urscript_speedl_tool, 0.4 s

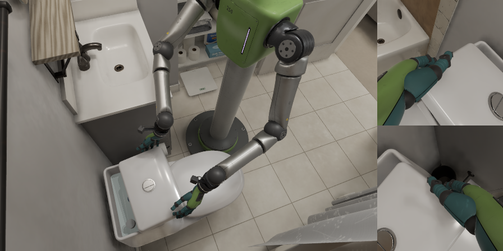R -140 1039 394, 2 71 -71, -56 59 58, 19, tips 69 88 87, 31 118 116, 5 126 123, -19 119 117, -44 101 101. L -15 1048 205, -71 66 25, 5 -30 95, 21, tips 69 -87 86, 30 -116 118, 5 -131 120, -20 -125 114, -42 -98 103. Camera 1364, 3 88 47, 100 -3 0

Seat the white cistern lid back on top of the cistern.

speedl(in_tool([0.004, -0.006, -0.002, 0.03, -0.01, 0.00]), a=5) # right
rq_move(245) # right
set_thumb([0.000, 0.000, 0.000]) # right
set_index([-0.002, -0.004, 0.000]) # right
set_middle([0.000, -0.007, 0.002]) # right
set_ring([0.001, -0.006, 0.001]) # right
set_little([0.000, -0.002, 0.001]) # right
speedl(in_tool([0.013, -0.003, -0.006, 0.02, 0.00, 0.03]), a=5) # left
rq_move(242) # left
set_thumb([0.000, 0.000, 0.000]) # left
set_index([0.000, 0.000, 0.000]) # left
set_middle([0.000, 0.009, 0.000]) # left
set_ring([0.000, 0.000, 0.000]) # left
set_little([0.000, 0.000, 0.000]) # left
